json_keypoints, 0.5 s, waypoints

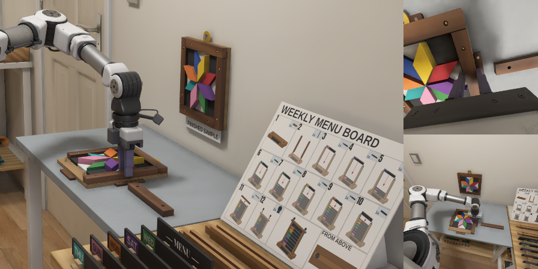R 640 -47 31, 1 0 -100, 21 -98 0, 27. Base. Camera 294 -1666 598, 31 91 -27, 95 -31 4
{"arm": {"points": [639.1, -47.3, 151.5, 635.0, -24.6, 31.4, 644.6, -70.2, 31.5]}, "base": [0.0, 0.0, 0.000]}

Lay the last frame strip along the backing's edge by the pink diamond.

{"arm": {"points": [639.2, -47.3, 158.0, 633.5, -17.2, 38.0, 646.1, -77.5, 38.0]}}
